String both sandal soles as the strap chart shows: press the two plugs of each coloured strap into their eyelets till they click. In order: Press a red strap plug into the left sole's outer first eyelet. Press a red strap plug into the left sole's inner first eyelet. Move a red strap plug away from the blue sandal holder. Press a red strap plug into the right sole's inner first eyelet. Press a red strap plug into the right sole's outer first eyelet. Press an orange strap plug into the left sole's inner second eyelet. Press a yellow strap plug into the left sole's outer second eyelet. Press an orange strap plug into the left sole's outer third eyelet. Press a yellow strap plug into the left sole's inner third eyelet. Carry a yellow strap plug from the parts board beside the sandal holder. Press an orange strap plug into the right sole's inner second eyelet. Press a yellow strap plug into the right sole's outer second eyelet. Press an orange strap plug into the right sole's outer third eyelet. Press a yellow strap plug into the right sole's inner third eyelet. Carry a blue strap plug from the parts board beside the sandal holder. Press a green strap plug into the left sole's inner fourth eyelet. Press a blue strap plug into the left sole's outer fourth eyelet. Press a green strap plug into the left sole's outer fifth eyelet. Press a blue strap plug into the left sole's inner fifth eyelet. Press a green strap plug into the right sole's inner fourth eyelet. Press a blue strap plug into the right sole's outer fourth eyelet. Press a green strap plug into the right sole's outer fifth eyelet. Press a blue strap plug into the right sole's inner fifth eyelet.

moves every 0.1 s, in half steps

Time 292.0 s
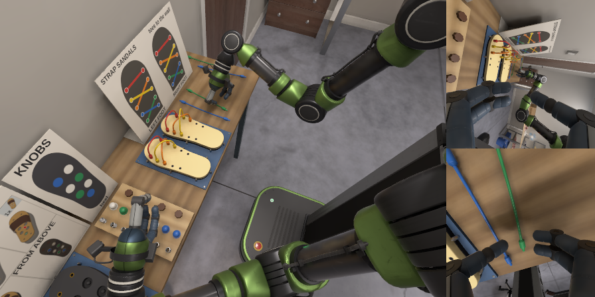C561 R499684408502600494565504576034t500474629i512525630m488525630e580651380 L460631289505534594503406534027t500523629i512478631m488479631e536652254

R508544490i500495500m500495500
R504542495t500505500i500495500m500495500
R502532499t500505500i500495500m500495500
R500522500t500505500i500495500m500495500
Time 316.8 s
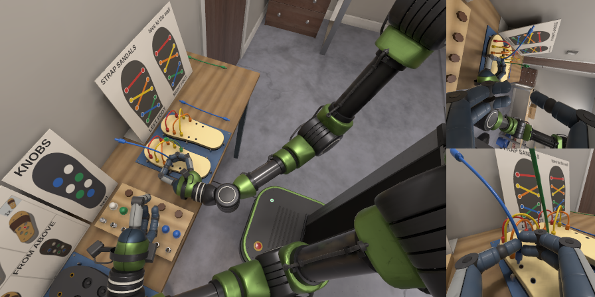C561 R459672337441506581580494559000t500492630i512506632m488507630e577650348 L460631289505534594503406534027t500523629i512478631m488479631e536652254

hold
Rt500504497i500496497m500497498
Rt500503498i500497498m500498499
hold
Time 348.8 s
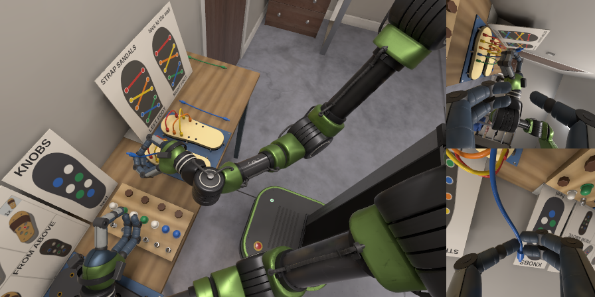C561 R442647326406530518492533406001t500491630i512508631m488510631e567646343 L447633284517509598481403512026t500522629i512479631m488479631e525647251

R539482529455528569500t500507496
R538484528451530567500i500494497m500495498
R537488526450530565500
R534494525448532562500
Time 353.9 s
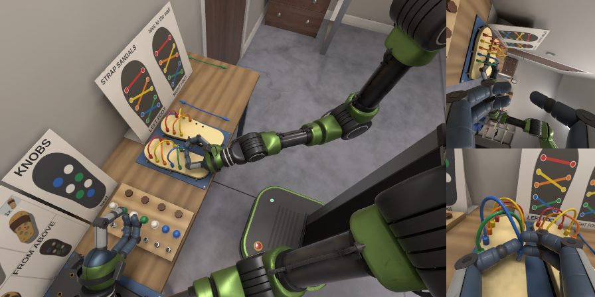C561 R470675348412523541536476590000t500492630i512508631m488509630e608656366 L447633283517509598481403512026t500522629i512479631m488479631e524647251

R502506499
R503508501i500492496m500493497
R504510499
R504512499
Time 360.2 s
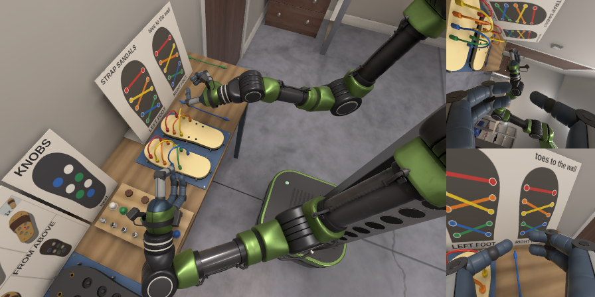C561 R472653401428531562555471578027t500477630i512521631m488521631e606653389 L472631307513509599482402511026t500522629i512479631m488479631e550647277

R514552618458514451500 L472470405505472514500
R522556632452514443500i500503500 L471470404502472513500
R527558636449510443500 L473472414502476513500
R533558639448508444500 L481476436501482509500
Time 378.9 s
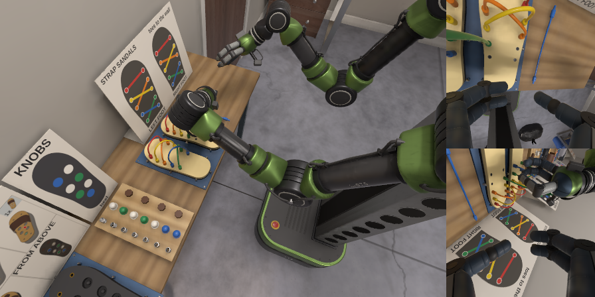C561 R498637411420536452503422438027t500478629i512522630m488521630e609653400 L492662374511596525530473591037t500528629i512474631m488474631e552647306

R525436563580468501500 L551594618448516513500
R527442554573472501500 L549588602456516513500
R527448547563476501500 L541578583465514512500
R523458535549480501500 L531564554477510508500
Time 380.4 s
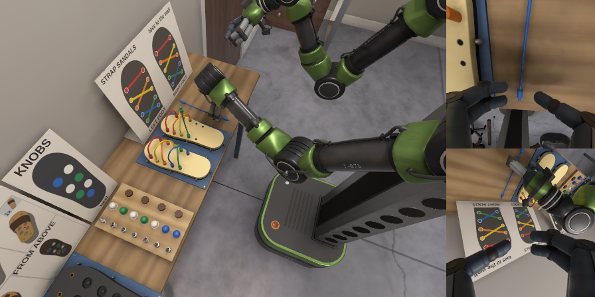C561 R504625423429559462520465409027t500478629i512522630m488521630e599650405 L501683393503600495541503591037t500528629i512474631m488474631e554643322

hold
hold
L502518496t500496500i500505500m500504500
L504536495t500495500m500505500
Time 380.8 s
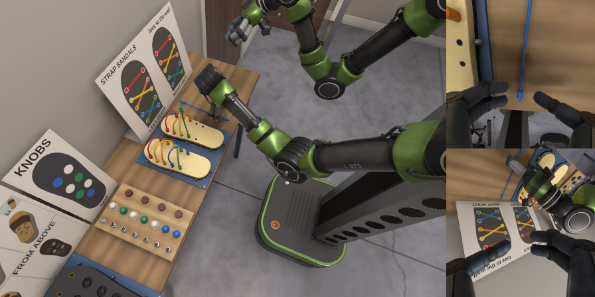C561 R504625423429559462520465409027t500478629i512522630m488521630e599650405 L501684393503600495541503591034t500526629i512475631m488475631e554643322

L504546495i500505500m500505500
L502542496t500495500i500505500m500505500
L502530496t500495500i500505500m500505500
L503522498t500495500i500505500m500505500
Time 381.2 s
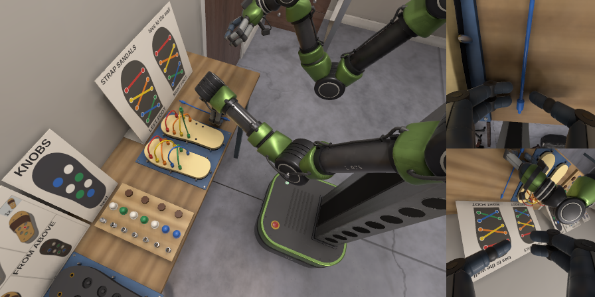C561 R504625423429559462520465409027t500478629i512522630m488521630e599650405 L501691393504600495541503591023t500521629i512481631m488480631e555644321

L502510499t500495500i500505500m500505500
Lt500496501i500505500m500505500
Lt500496501i500505500m500505500
Lt500497501i500505500m500505500
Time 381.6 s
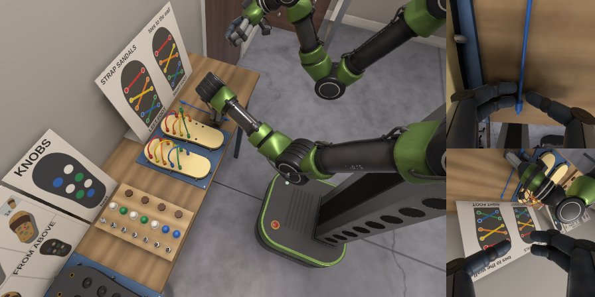C561 R504625423429559462520465409027t500478629i512522630m488521630e599650405 L501691393503600495541503591011t500515628i512487631m488487631e555644321

R501498497 Lt500497501i500505500m500505500
Lt500497501i500505500m500505500
L501500494t500497501i500505500m500505500
L502492496t500497501i500505500m500505500
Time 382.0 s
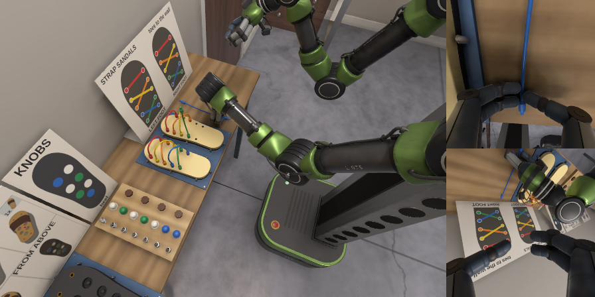C561 R504625423429559462520465409027t500478629i512522630m488521630e599650405 L501691393503600495541503591002t500512629i512492631m488492631e555644321

L502480496t500497501i500505500m500501500
L502464496t500496500i500506499
L503448498t500495500i500506499m500499499
L502442499t500499499i500502499m500502499
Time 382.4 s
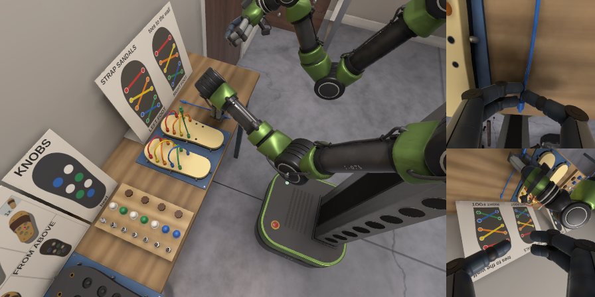C561 R504625423429559462520465409027t500478629i512522630m488521630e599650405 L501685392503600495541503591000t500510631i512495632m488491631e555644321

L502456499t500496497i500503497m500505498
hold
hold
Lt500496498i500504498
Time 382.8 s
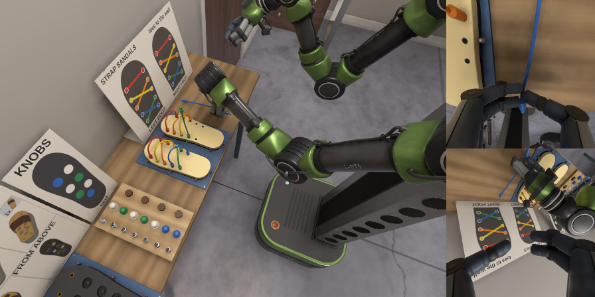C561 R504625423429559462520465409027t500478629i512522630m488521630e599650405 L501681393503600495541503591000t500510630i512495631m488493631e554643322

hold
hold
L506484494504502509500
L509474489509504520500
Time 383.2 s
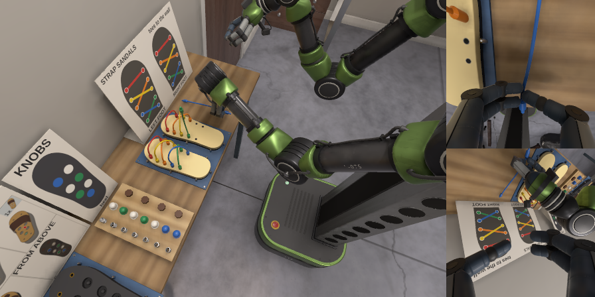C561 R504625423429559462520465409027t500478629i512522630m488521630e599650405 L501680392501600496541503591000t500511630i512495631m488493631e554643321

L507476481521508541500
L498486475531510556500
L480488475539508568500t500495497m500504498
L464482479539506572500i500505497
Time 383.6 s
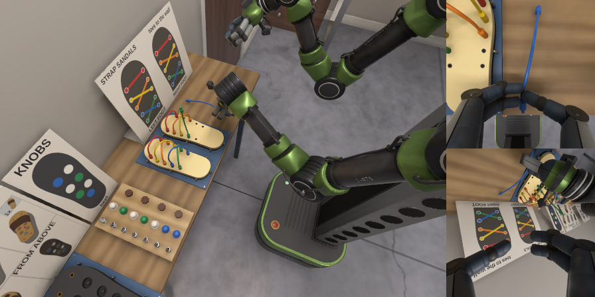C561 R504625423429559461520465409027t500478629i512522630m488521630e599650405 L499677389469594514545501589000t500510630i512495631m488494631e566651311

L450478483540504574500t500494497
L444478485537504576500m500505498
L442488481535502577500t500493496i500506497
L443494476531500578500
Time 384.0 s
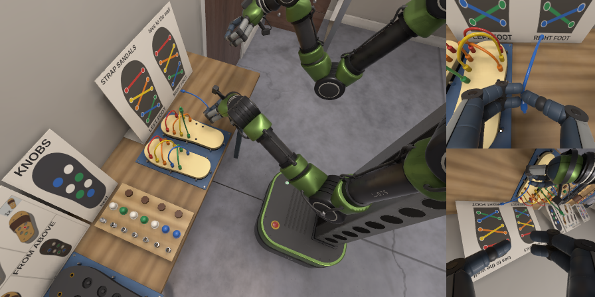C561 R504625423429559461520465409027t500478629i512522630m488521630e599650405 L488674387434567533546502589000t500510630i512495631m488495631e579655298

L441490470526496579500
L440482468520492576500
L447484471513490562500
L456494477509490545500
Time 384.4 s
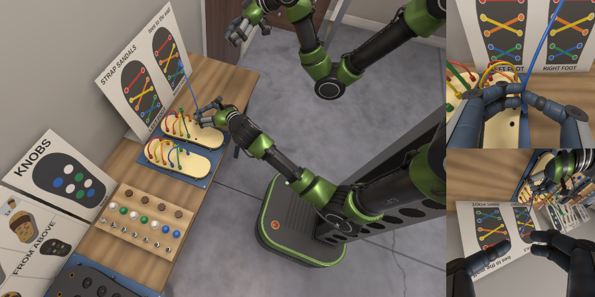C561 R504625423429559462520465409027t500478629i512522630m488521630e599650405 L478671383412532535540510591000t500510630i512496631m488495631e586656292

L473506485503494527500
L486516490502496513500
L496514493
hold
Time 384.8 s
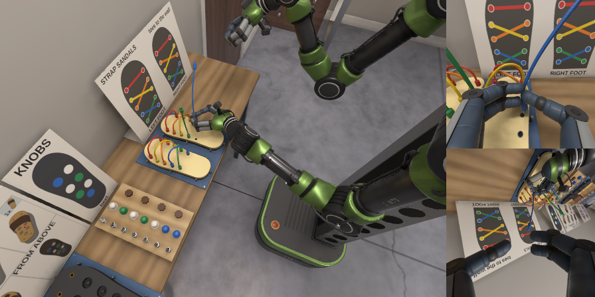C561 R504625423429559462520465409027t500478629i512522630m488521630e599650405 L475673381409524533537513592000t500510630i512496631m488495631e586656291

hold
L503498501501500502500
hold
hold
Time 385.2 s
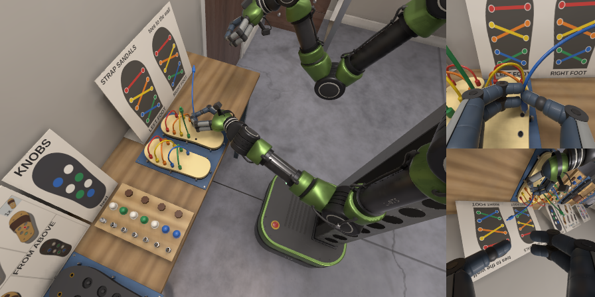C561 R504625423429559462520465409027t500478629i512522630m488521630e599650405 L475673381409523533537513592000t500510630i512496631m488495631e586656291

L502498499500500500500
hold
hold
Lt500495497i500504498m500503498
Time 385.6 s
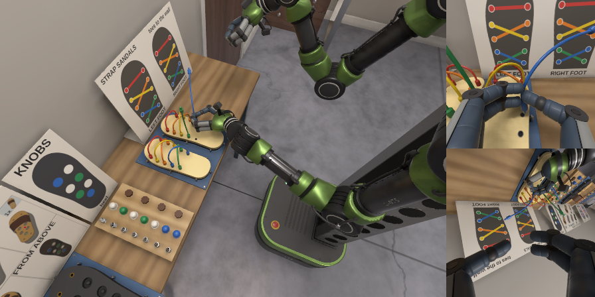C561 R504625423429559462520465409027t500478629i512522630m488521630e599650405 L475673381409523533537513592000t500510630i512496631m488495631e586656291

Lt500497498i500503498m500502499
hold
hold
hold
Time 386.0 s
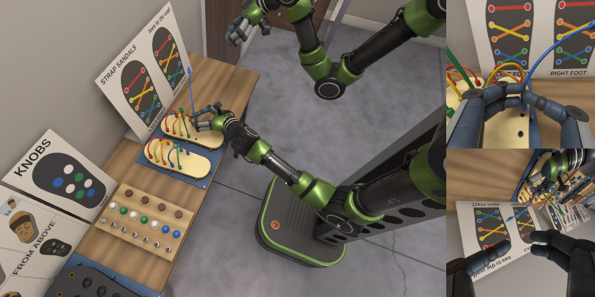C561 R504625423429559462520465409027t500478629i512522630m488521630e599650405 L475673381409523533537513592000t500510630i512496631m488494631e586656291

hold
L502502499496500508500
L503504498492500513500
L503508498490500517500
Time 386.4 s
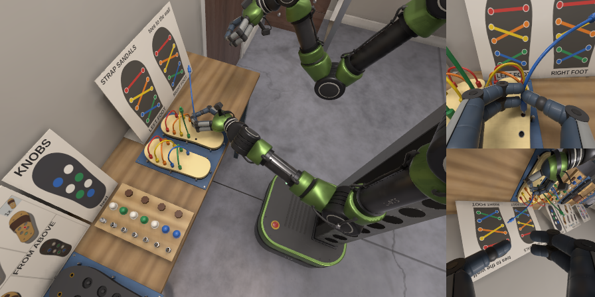C561 R504625423429559462520465409027t500478629i512522630m488521630e599650405 L475673381408520533536517592000t500510630i512496631m488494631e587656291

L503506498490500514500
L502508499
L501506497
L499508498
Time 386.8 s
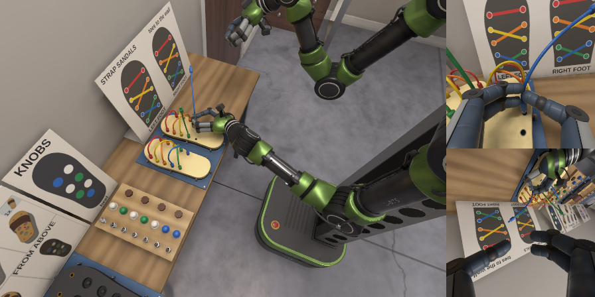C561 R504625423429559462520465409027t500478629i512522630m488521630e599650405 L475675381407517532535522591000t500511630i512496631m488494631e587656291

L499506498
L502506499
L502506499
hold
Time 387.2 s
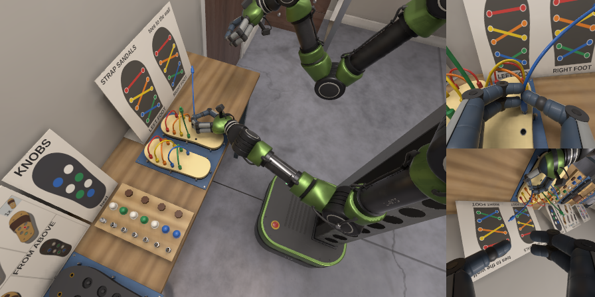C561 R504625423429559462520465409027t500478629i512522630m488521630e599650405 L475675381407517532535522591000t500510630i512496631m488494631e587656291

L502504499t500496498
Lt500495497m500503498
Li500504498
Lt500494497m500504498
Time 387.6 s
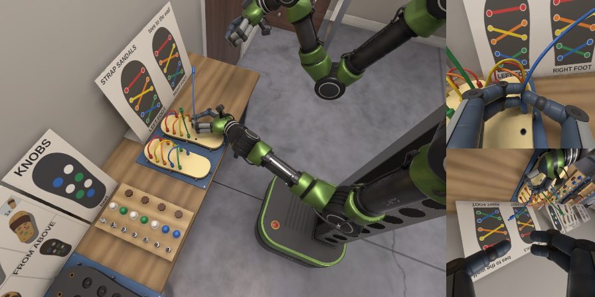C561 R504625423429559462520465409027t500478629i512522630m488521630e599650405 L475676381407517532535522591000t500510630i512496631m488494631e587656291

hold
Lt500493496i500505497
hold
Lt500494496
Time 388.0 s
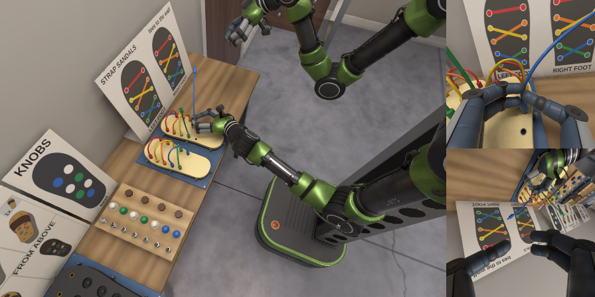C561 R504625423429559462520465409027t500478629i512522630m488521630e599650405 L475676381407517532535522591000t500510630i512496631m488494631e587656291

hold
hold
hold
hold
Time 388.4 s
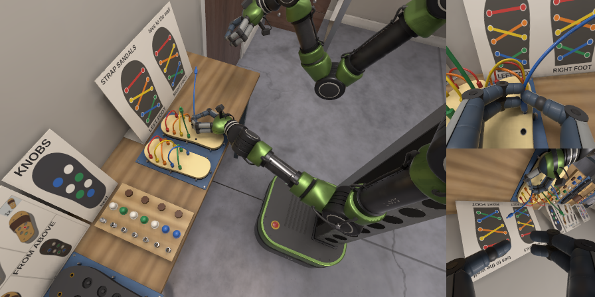C561 R504625423429559462520465409027t500478629i512522630m488521630e599650405 L475676381407517532535522591000t500510630i512496631m488494631e587656291

L506504498t500493496m500505497
L508506497
L509508496
L508508497
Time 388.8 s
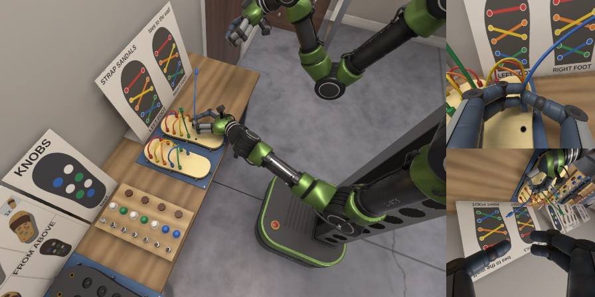C561 R504625423429559462520465409027t500478629i512522630m488521630e599650405 L476676380407517532535522591000t500509630i512496631m488494631e587656291

L506510498500500500500
L506512498
L506514498
L506516498
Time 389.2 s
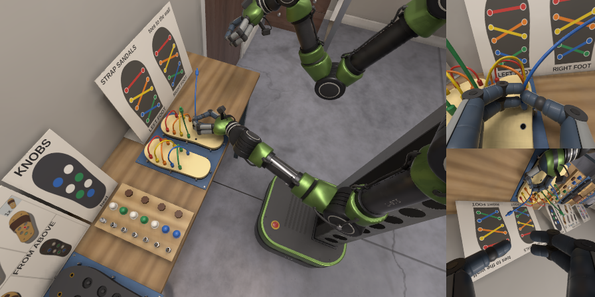C561 R504625422429559462520465409027t500478629i512522630m488521630e599650405 L476677380407516532535522591000t500509629i512496631m488494631e587656290

L504518499
L504520499
L503520501
L503520498
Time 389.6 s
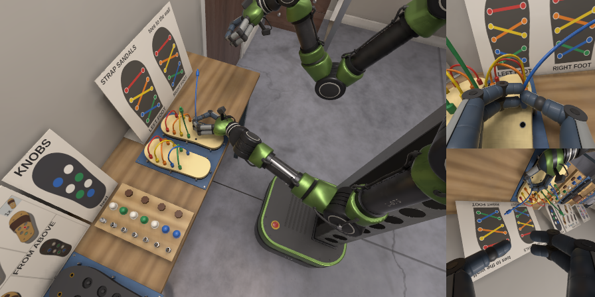C561 R504625422429559462520465409027t500478629i512522630m488521630e599650405 L476678380407516532535522591000t500509629i512496631m488493631e587656291

L503520498499500498500
hold
hold
hold
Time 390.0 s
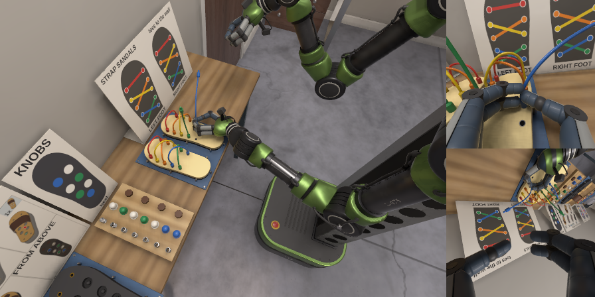C561 R504625423429559462520465409027t500478629i512522630m488521630e599650405 L476678380406516532535522591000t500508629i512496631m488493631e587656291

hold
hold
hold
hold
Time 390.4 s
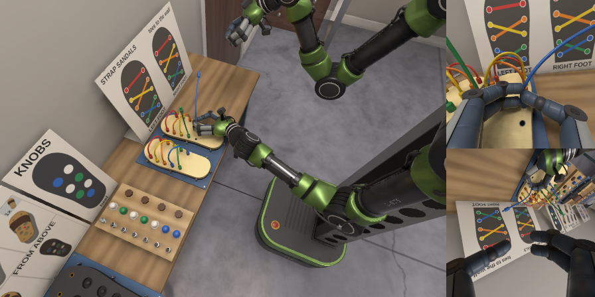C561 R504625423429559462520465409027t500478629i512522630m488521630e599650405 L476678380406516532535522591000t500508629i512496631m488493631e587656291

hold
hold
hold
hold
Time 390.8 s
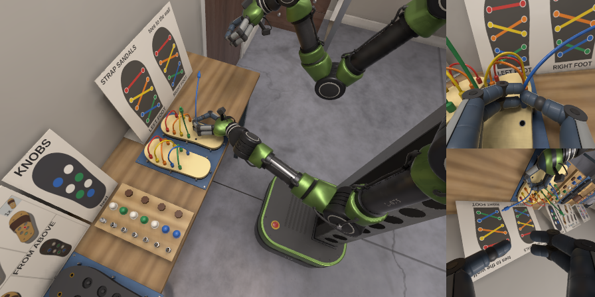C561 R504625423429559462520465409027t500478629i512522630m488521630e599650405 L476678380406516532535522591000t500508629i512496631m488493631e587656291

hold
hold
hold
hold
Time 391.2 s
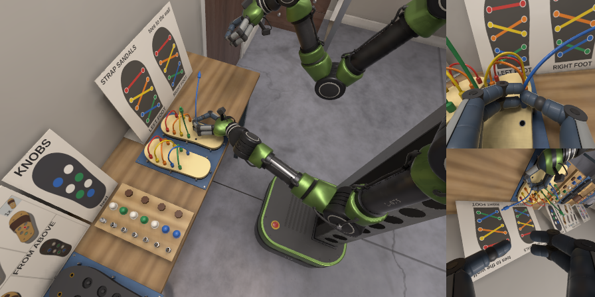C561 R504625423429559462520465409027t500478629i512522630m488521630e599650405 L476678380406516532535522591000t500508629i512496631m488493631e587656291

hold
hold
hold
L503504498t500495496m500506497
L503498498t500501498i500498499m500499499
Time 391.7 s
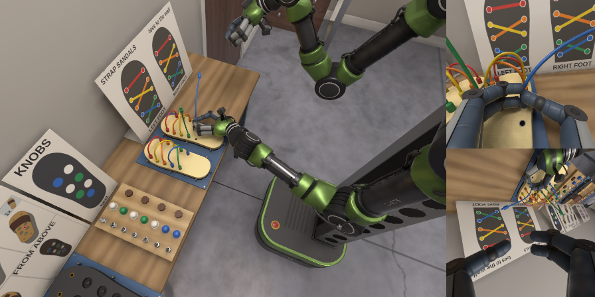C561 R504625423429559462520465409027t500478629i512522630m488521630e599650405 L476678380407516532535522591000t500509629i512496631m488493631e587656291

L503496498t500512500i500486500m500488500
L506498498t500516500i500481500m500480500
L509498496t500519501i500482500m500481500
L516494494t500512501i500485500
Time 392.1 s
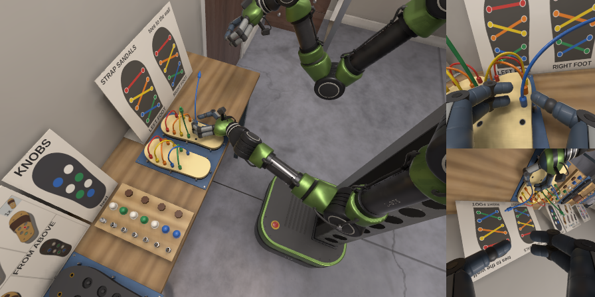C561 R504625423429559462520465409027t500478629i512522630m488521630e599650405 L477678380407517532535522591031t500526629i512479630m488476631e588656290

L525494490i500491500
L537492487m500498500
L549486484
L557476481503500498500
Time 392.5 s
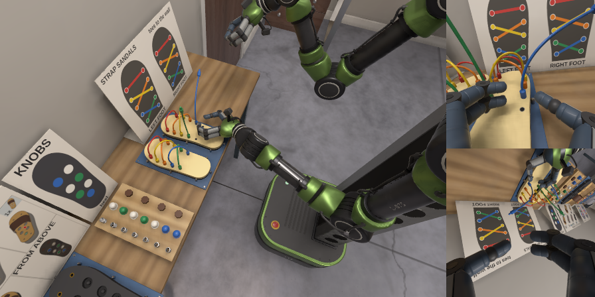C561 R504625423429559462520465409027t500478629i512522630m488521630e599650405 L483677378407517532535522591039t500529630i512472630m488473630e592656287

L546468476515498480500
L533466473533496459500
L515470473545496441500
L507476474549496433500
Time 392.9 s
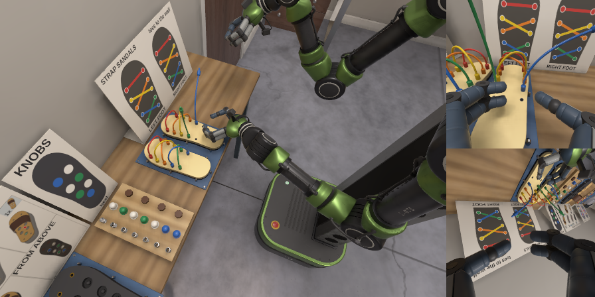C561 R504625423429559462520465409027t500478629i512522630m488521630e599650405 L488672374412533535535496593040t500529630i512472630m488473630e597655282

L504478473551498432500
L505478472552500434500
L509478470553502433500
L512476468555502434500
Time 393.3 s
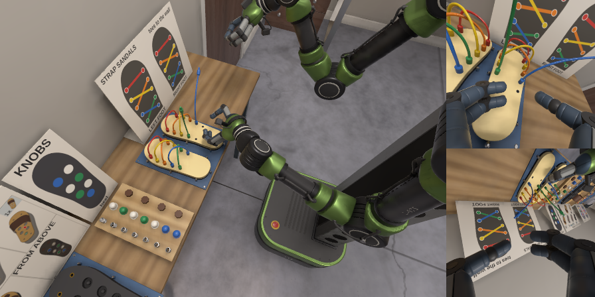C561 R504625423429559462520465409027t500478629i512522630m488521630e599650405 L489669369430552548526456586040t500529630i512472630m488473630e598655283

L513474462555502434500
L515472458556502436500
L513472455556504436500
L511470452557502438500
